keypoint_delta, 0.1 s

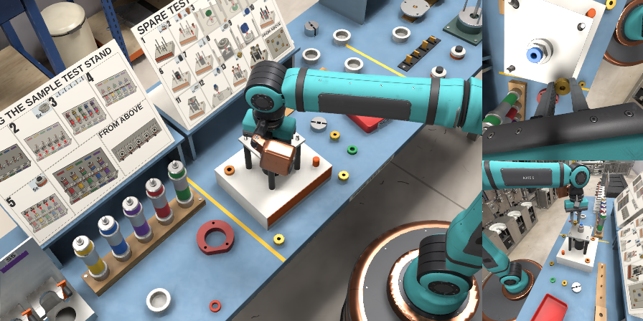R -6 1007 766, -1 100 0, 94 1 -33, 24. Camera 1216, -6 80 60, 100 7 0

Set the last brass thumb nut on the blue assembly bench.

R500497500522500483478500517
